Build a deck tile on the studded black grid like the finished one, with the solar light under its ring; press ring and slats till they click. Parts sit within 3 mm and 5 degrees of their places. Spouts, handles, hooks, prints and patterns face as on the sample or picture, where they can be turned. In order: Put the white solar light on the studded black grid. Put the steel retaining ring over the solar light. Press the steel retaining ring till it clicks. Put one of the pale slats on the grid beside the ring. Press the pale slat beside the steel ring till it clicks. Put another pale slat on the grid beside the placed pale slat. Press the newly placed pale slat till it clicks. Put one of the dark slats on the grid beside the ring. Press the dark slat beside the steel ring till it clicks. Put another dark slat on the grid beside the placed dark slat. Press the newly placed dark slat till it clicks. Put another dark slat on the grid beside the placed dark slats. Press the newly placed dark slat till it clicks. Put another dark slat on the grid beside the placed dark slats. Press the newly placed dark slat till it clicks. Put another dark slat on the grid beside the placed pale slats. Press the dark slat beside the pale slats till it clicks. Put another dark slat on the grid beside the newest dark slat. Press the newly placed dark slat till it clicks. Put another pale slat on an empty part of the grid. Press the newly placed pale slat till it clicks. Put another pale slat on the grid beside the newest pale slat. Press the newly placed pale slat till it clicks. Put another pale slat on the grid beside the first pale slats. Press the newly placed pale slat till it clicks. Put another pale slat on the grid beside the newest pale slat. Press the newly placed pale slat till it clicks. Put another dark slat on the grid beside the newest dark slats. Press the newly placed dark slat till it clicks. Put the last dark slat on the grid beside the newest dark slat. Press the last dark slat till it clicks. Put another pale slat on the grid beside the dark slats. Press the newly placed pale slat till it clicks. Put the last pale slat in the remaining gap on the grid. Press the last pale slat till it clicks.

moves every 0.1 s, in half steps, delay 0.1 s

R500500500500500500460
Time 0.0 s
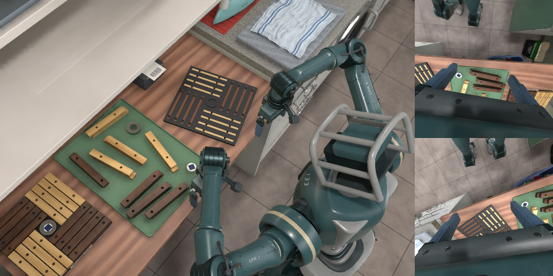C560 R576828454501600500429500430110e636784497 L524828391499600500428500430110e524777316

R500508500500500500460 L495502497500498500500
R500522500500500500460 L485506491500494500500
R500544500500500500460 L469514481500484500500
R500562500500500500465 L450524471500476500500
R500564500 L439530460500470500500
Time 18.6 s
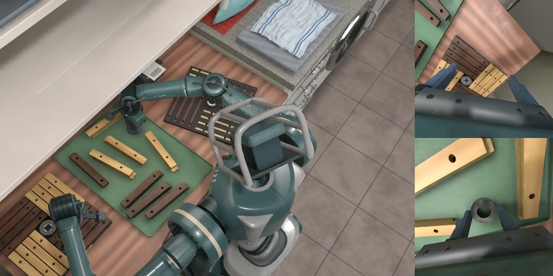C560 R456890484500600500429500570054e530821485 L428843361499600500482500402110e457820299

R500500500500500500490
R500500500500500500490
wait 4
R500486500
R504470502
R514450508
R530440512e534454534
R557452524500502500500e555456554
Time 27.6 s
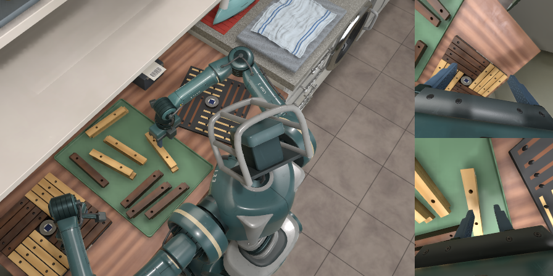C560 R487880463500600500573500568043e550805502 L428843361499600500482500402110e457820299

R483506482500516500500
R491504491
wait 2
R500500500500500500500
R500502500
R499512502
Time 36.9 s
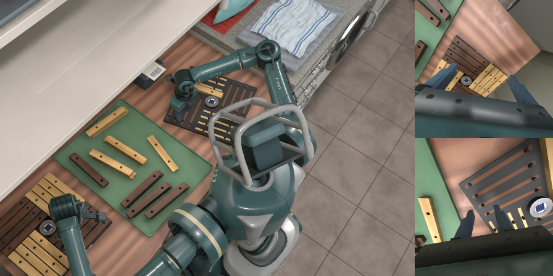C560 R502880493501600500561499579042e574807512 L428843361499600500482500402110e457820299

R454500405500520500500
R452502404500522500500
R452502404499522502500
R456504408499520502500
R460508417500518500500
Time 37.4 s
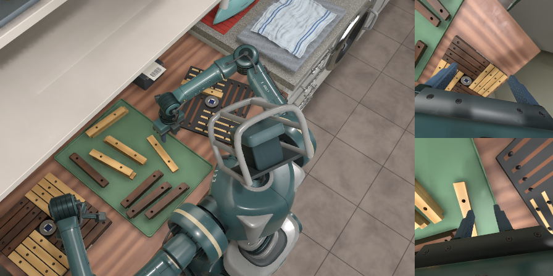C560 R490880467500600500575500566042e555805504 L428843361499600500482500402110e457820299

R473518445500512500500
R486524472
R495518493497502501500
hold
R502500501500500500500
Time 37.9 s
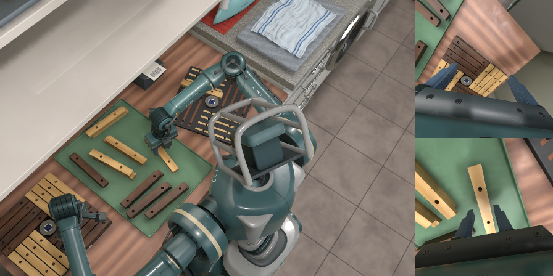C560 R485884457500600500580500560042e544808498 L428843361499600500482500402110e457820299

hold
R500502500
R500510500
R503520499
R504526500
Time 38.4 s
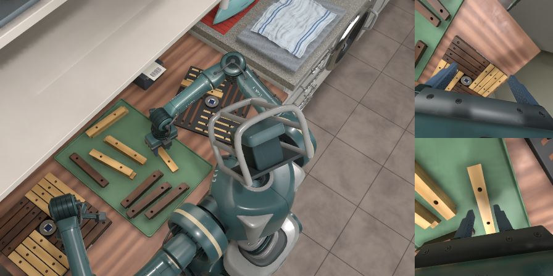C560 R485886457500600500580500560042e544808498 L428843361499600500482500402110e457820299

R503524499
R500516500
R500508500
hold
hold
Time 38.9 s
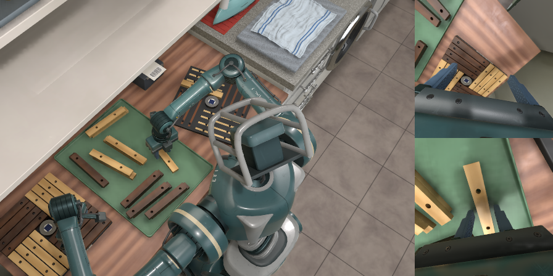C560 R486890457500600500580500560042e544811498 L428843361499600500482500402110e457820299

R500500500500500500460
R500500500500500500460
R500500500500500500460
hold
hold
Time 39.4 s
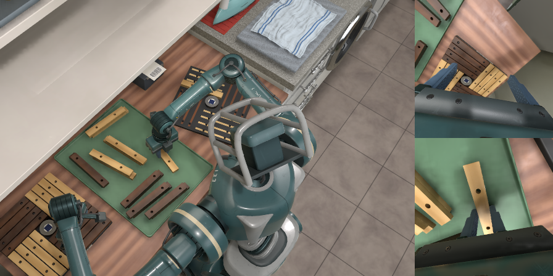C560 R486890457500600500580500560026e544811498 L428843361499600500482500402110e457820299

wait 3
R500486500
R502472501
R504452509500498500500e515468506
R510442524500494500500
R523452551500490500500
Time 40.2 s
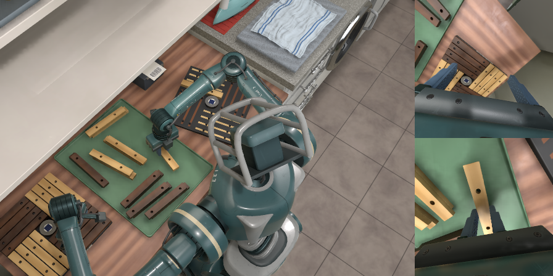C560 R486885458500600500579500561025e545807499 L428843361499600500482500402110e457820299

R536472576500486500500
R544488592500482500500
R546496597500480500500
R547500598501480498500
R548500601501482498500
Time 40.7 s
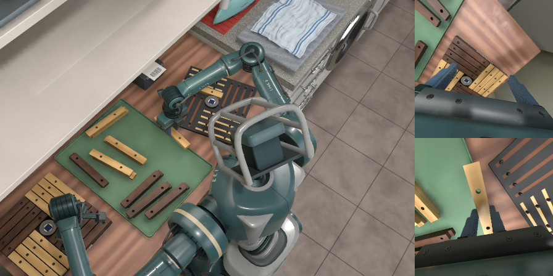C560 R495877477499600500570501571025e562805507 L428843361499600500482500402110e457820299

R546502600500482500500
R546500600500480500500e567504515
R547500598501480498500e562502511
R546498597503480499500e557504508
R546500597502480501500e554508506
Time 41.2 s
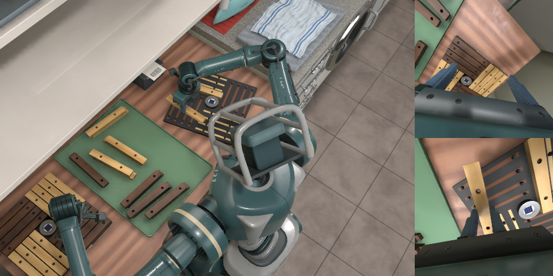C560 R507877503500600499557500582025e580807513 L428843361499600500482500402110e457820299

R545500599500480500500
R546500600500480500500
R544500596500480500500
R541508588502482501500
R536516576503486499500
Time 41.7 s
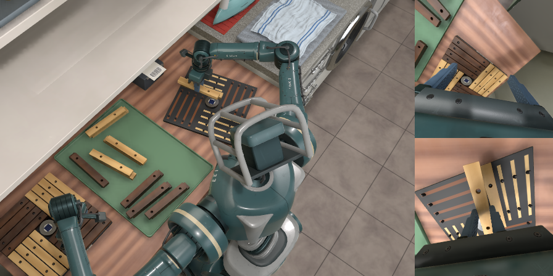C560 R519878529500600499541501591025e592809514 L428843361499600500482500402110e457820299

R522522548501490498500
R509524521
R503518504
R500506500502500501500
R500500500
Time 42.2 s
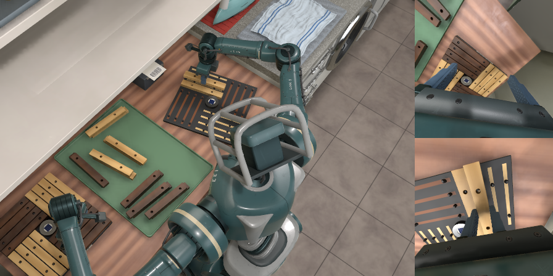C560 R524883540500600500534500594025e593813514 L428843361499600500482500402110e457820299

hold
R500500500
R498506499
R499510497
R500514500
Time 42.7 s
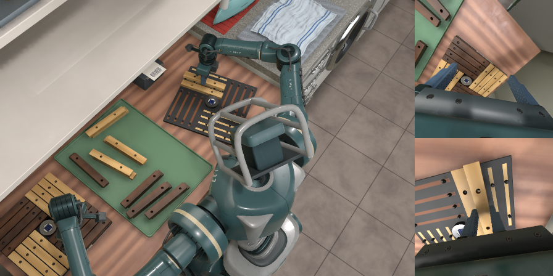C560 R524883540500600500534500594025e594813514 L428843361499600500482500402110e457820299

R500516500
R500514500
R500510500
R500506500
hold
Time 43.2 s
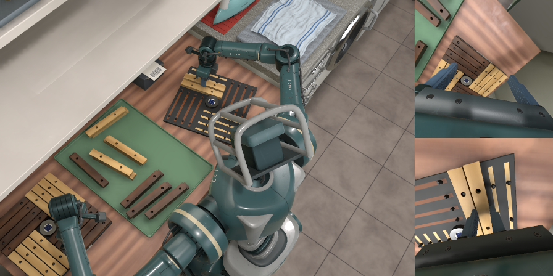C560 R524887540500600500534500594025e593814514 L428843361499600500482500402110e457820299

hold
R500500500500500500510
R500500500500500500508
hold
hold
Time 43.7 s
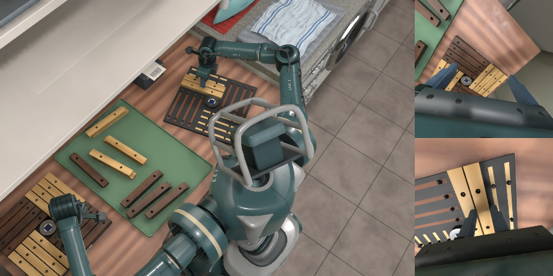C560 R524887540500600500534500594033e593814514 L428843361499600500482500402110e457820299

hold
R500496500
R500492500500500500480
hold
hold
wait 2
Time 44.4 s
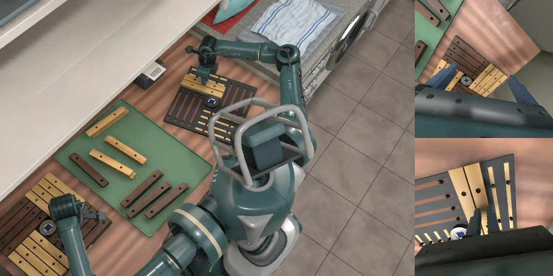C560 R524886540500600500534500594013e593814514 L428843361499600500482500402110e457820299

R500506500
R500514500
R500520500
R500524500
R500530500
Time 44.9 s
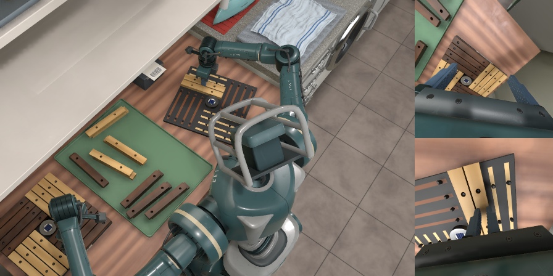C560 R524887540499600501534500594013e593814514 L429843360499600500482500402110e457820299

R500536500e493508501
Re493506501
R501536498
hold
hold
R500520500
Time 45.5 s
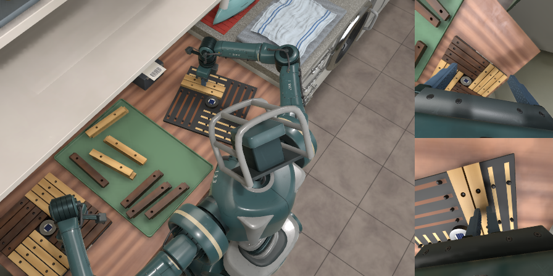C560 R524887540500600501534500594013e592814514 L429843360499600500482500402110e457820299

R500502496
R495476479500496500500
R489452458500490500520
R481456431501482503500
R477482408499478502500
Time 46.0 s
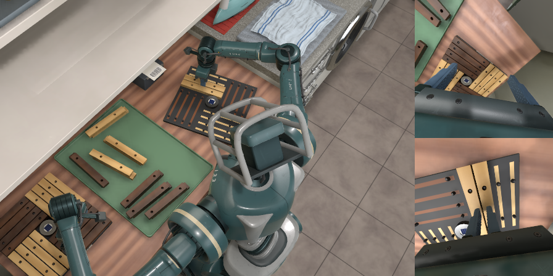C560 R523882536500600500531500595018e593812514 L428843361499600500482500402110e457820299

R474498395500474500500e489486499
R472500392500474500500
R472500392500474500500
R474502393498474499500
R472500392498474499500
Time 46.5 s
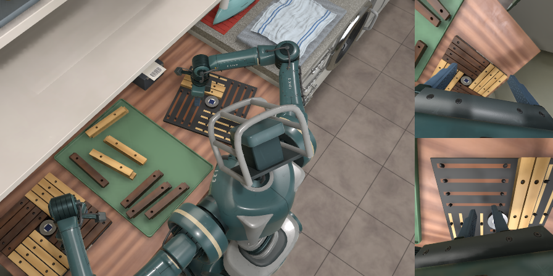C560 R517880509500600501510499600033e590809514 L428843361499600500482500402110e457820299

R473500395498474499500
R473500395500474500500e443486492
R474502393500474500500
R472500392500474500500
R472500392498474499500
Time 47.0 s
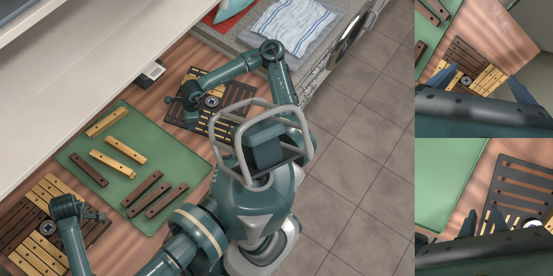C560 R510880481500600501485499599033e576806512 L428843361499600500482500402110e457820299

R472500392498474499500
R474502393500474500500
R473500395499474502500
R473500395499474502500e418496454
R473500395500474500500e415494443
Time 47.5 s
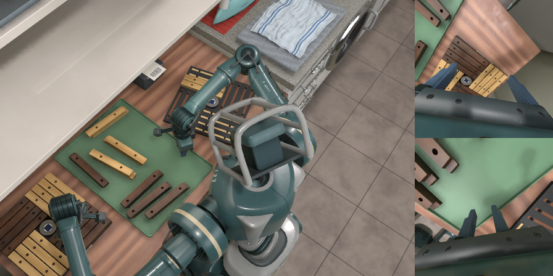C560 R502880453500600500462500593033e554806504 L428843361499600500482500402110e457820299

R474500393500474500500
R472500392498474499500
R474500393497474501500
R474502395499474502500
R475502403500476500500
